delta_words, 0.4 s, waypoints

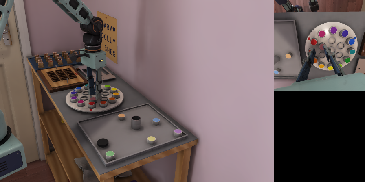R -162 502 1005, 0 100 0, -70 0 71, 36. Camera 568, 1 44 90, 100 -3 0

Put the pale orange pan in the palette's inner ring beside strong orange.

R right 103 down 5 near 98 tipaway 0
